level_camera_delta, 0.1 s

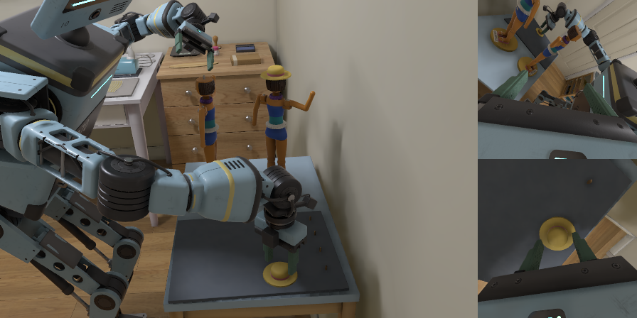R 63 694 744, 1 100 1, 73 0 -69, 57. L -156 377 1334, 5 43 -90, -73 -60 -33, 110. Base. Camera 741, -2 49 87, 100 5 0

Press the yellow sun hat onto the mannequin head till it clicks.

R500515500 L500500500
